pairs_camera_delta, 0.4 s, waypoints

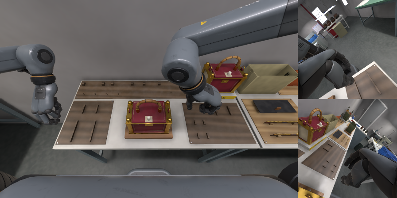R 170 28 427, -1 58 82, 100 7 -4, 32, tips 16 22 123, 26 71 125, 6 71 124, -13 40 67. L -370 61 487, 0 57 82, -1 -82 57, 32, tips 17 -23 123, 26 -71 125, 6 -71 125, -13 -41 66. Base. Head 0 55. Camera 1405, 0 -57 -82

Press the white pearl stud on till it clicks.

R: position x=+86 y=+4 z=-8 rotation rx=+0.1 ry=+0.6 rz=+0.0 thumb thumb_x=+0 thumb_y=+0 thumb_z=+0 index index_x=+0 index_y=+0 index_z=+0 middle middle_x=+0 middle_y=-1 middle_z=+0 ring ring_x=+0 ring_y=+0 ring_z=+0 | L: position x=+0 y=+0 z=-1 rotation rx=+0.0 ry=+0.0 rz=+0.1 grip=-1 thumb thumb_x=+0 thumb_y=+0 thumb_z=+0 index index_x=+0 index_y=+0 index_z=+0 middle middle_x=+0 middle_y=+0 middle_z=+0 ring ring_x=+0 ring_y=+0 ring_z=+0 | base forward=+0 left=+0 turn_left=+0.0 | head pan=+0.1 tilt=+0.0
